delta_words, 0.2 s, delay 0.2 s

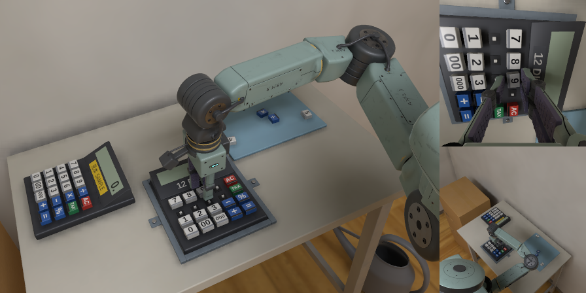R -61 642 590, -7 99 14, -44 -16 88, 26. Base. Camera 1510, -3 67 74, 100 4 0

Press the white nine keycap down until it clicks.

R left 1 up 7 away 1 tipnear 3 tipright 2 B500500500
